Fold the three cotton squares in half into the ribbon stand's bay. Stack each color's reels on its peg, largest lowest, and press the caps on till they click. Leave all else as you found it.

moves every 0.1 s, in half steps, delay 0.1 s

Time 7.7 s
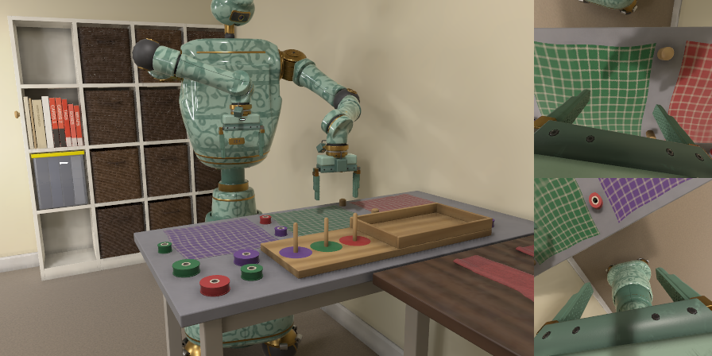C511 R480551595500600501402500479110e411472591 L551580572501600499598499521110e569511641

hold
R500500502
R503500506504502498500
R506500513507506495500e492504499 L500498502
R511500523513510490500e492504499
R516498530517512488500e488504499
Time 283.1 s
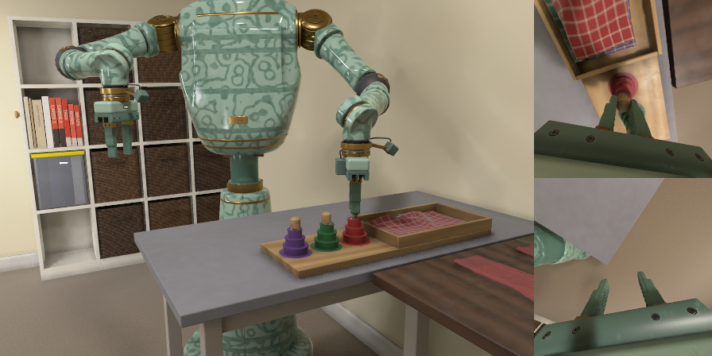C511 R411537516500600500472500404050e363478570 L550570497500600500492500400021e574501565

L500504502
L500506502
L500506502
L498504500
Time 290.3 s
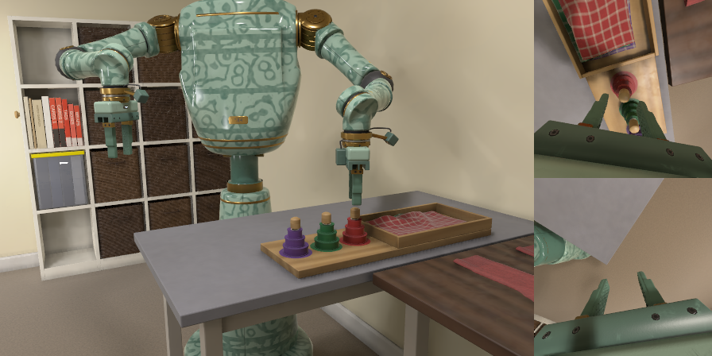C511 R411537516500600500472500404050e363478570 L550562499500600500494500400057e579499566

L529470537500490500508
L536474548502488500500
L539476554502486500507
L541478556500486500500
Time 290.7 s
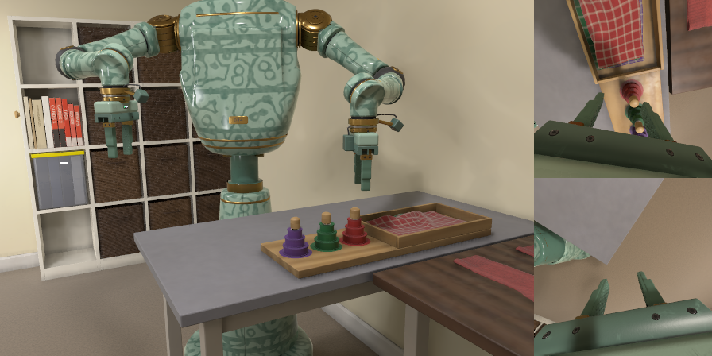C511 R411537516500600500472500404050e363478570 L556556508500600500501500400072e587497572

L541478556500486502507
L541476556500486502500
L541476558502486500507
L541478558502486500500
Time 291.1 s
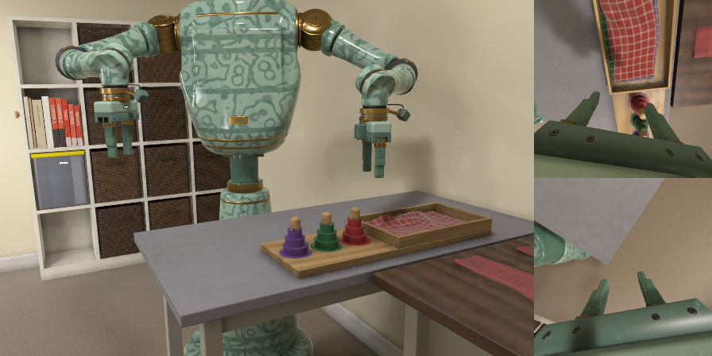C511 R411537516500600500472500404050e363478570 L567551522500600500514500401086e602489585

L539478556500486500504
L536478552500486500500
L534480548502486500500
L527486537502490500500
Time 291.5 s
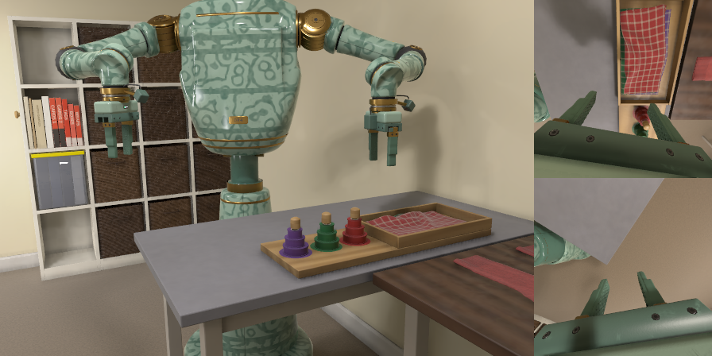C511 R411537516500600500472500404050e363478570 L575546533500600500525500403090e610478595

L517490524
L509494511500498500500
L502498504
hold
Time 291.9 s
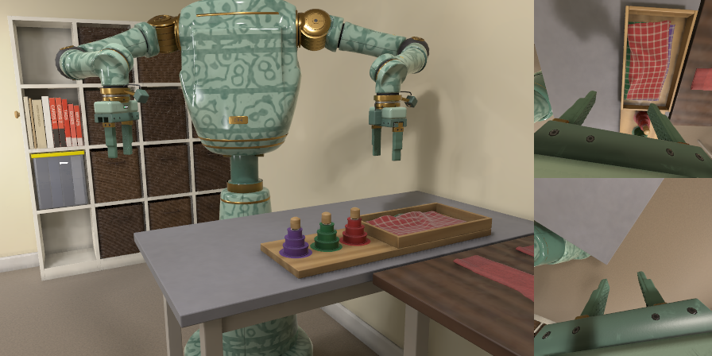C511 R411537516500600500472500404050e363478570 L577545537500600500527500404090e612474598

hold
hold
hold
hold
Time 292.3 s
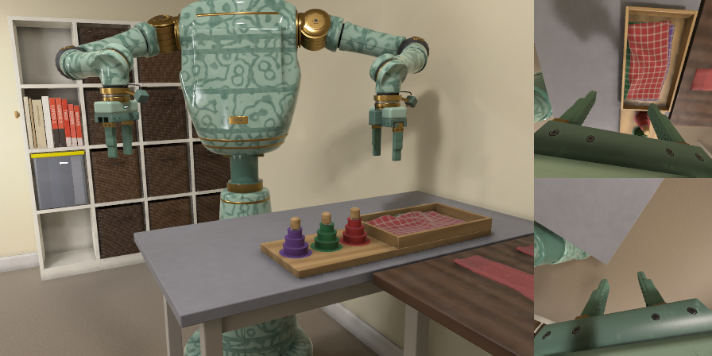C511 R411537516500600500472500404050e363478570 L577545537500600500527500404090e612474598

hold
hold
hold
hold
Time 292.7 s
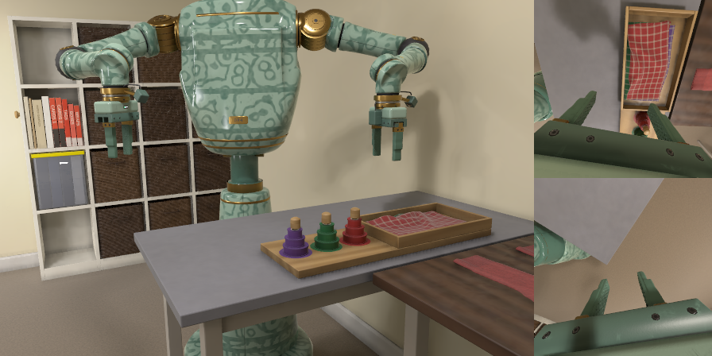C511 R411537516500600500472500404050e363478570 L577545537500600500527500404090e612474598

done
